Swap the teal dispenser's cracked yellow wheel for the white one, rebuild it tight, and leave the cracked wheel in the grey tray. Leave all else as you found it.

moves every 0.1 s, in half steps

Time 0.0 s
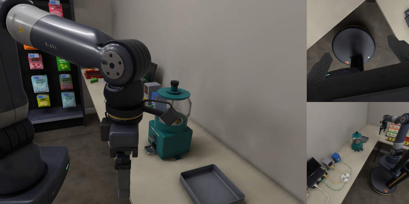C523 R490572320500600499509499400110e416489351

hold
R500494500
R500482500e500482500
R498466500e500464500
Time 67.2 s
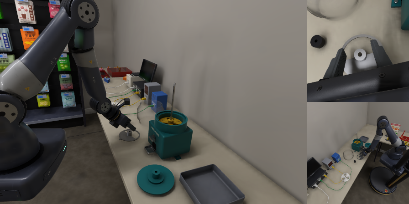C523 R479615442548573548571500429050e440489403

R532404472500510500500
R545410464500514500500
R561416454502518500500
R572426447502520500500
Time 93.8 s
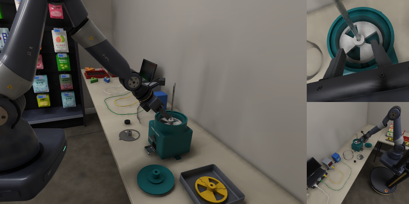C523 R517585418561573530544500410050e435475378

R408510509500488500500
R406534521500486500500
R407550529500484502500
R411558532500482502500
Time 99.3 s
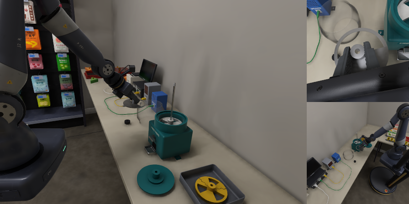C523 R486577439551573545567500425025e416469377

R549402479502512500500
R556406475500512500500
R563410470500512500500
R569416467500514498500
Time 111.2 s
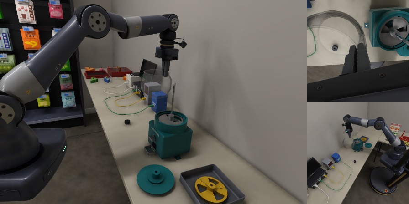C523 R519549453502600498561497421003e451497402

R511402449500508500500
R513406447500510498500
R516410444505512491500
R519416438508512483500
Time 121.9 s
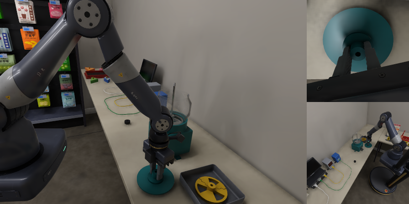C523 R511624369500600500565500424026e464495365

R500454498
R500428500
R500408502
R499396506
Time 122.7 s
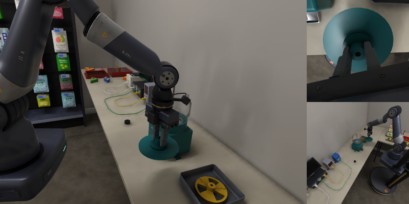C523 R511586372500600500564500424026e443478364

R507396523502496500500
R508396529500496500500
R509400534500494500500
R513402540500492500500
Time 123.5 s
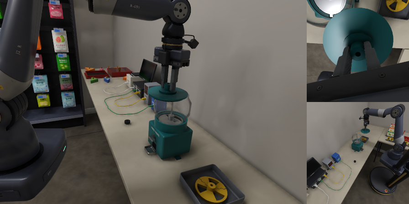C523 R517544391500600500572500431026e436475369

R523444582502488500500
R526462590502486500500
R528482593500484498500
R524508586500486498500
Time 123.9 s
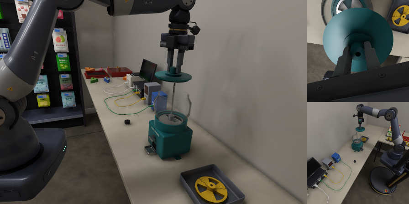C523 R523536410500600500579500439026e445481379

R518530571502490500500
R511538540502494500500
R503534510
R498518498
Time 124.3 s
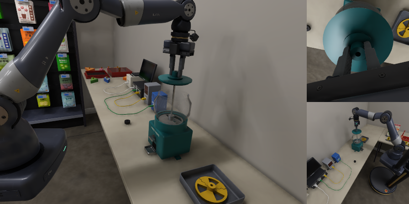C523 R526544421500600500582500443026e450487384

hold
R498498498
hold
hold
R499502496
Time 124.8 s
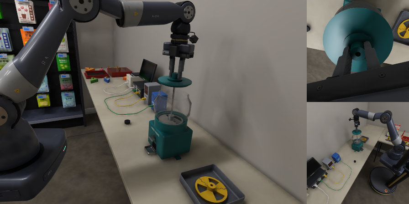C523 R526544421500600500582500443026e450487384

R499506496
R499508496
R496508497
R496510497
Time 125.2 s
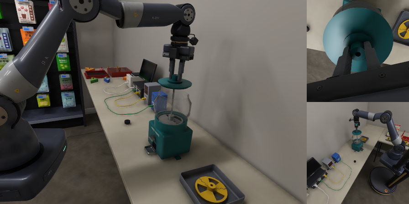C523 R526547420500600500582500443026e450486384

R498508498
R498508498
R496508497
R496508497
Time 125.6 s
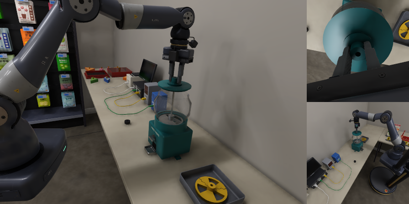C523 R526549420500600500582500443026e450487384

R498508498
R498508498
R498508498
R498510498
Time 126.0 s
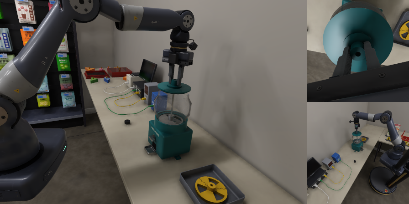C523 R526552420500600500582500443026e450487384

R496510497
R496508497
R498506498
R498508498
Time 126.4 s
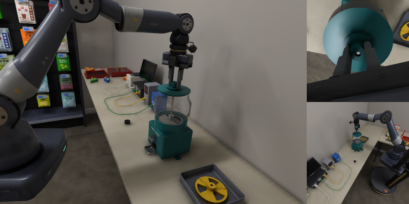C523 R526554420500600500582500443026e450487384

R498510498
R498510498
R498508498
R496508497
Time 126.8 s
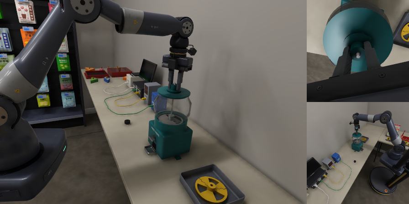C523 R526557420500600500582500443026e450487385

R497508495
hold
R498500498
hold
hold
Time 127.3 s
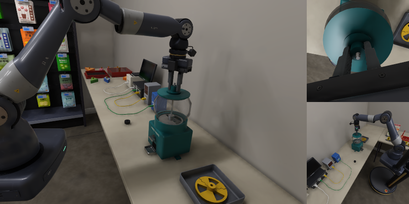C523 R526558420500600500582500443026e450487385

R498500498500500500524
hold
hold
hold
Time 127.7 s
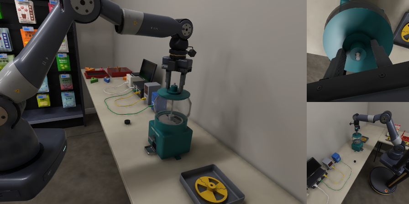C523 R526558420500600500582500443050e450487385

R498494498
R498478498
R496458499
R492446503500498500500
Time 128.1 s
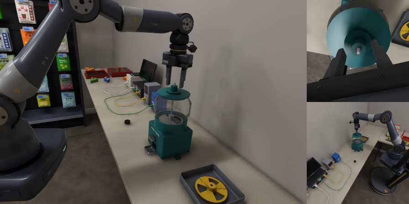C523 R526552420500600500582500443050e450487384

R484446510500496500500
R462460529500486500500
R439480550500478500500
R427506563500470500500
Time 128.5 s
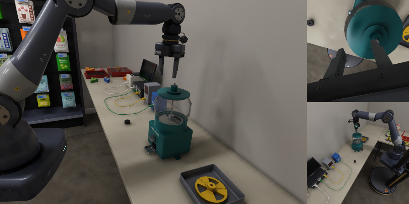C523 R517546429500600500589500454050e445484386

R424526564500464500500
R427544562500464500500
R429554561502464500500
R434562555502464500500
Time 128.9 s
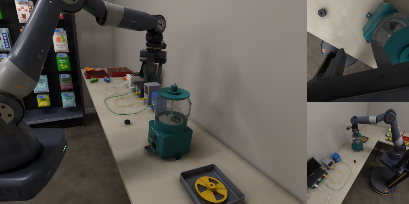C523 R502556443500600500598500480050e437481391

R436568552500464500500
R441574548500466500500
R445576547502468500500
R448580543502468500500
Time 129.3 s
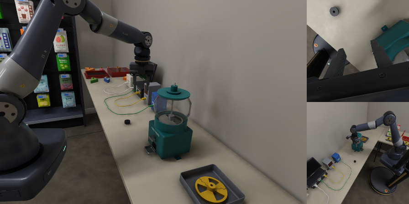C523 R489573454500600500600500506050e434482397

R450582541500468500500
R450586541500468500500
R452588538502470500500
R457590534502470500500
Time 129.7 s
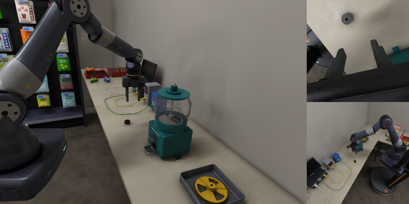C523 R479593464500600500596500530050e434488406

R461592533500472500500
R466588530500476500500
R470584524502482500500
R480566515502488500500
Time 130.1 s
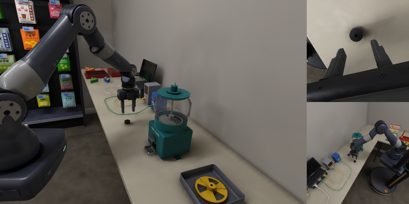C523 R472612470500600500589500545050e435497416

R487546508
R494522503
hold
hold
hold
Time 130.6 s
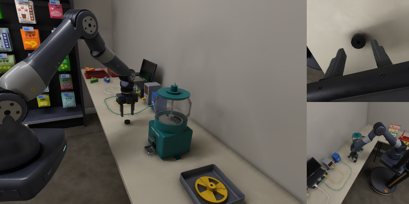C523 R471616471500600500589500546050e436500419

hold
R501498496
hold
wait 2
R500512498
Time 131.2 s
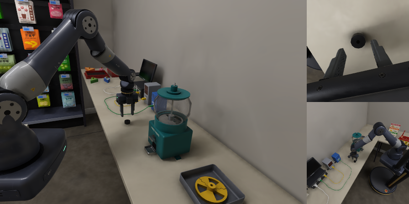C523 R471616471500600500589500546050e436500419

R501528496
R501540496
R498544498
R498540498
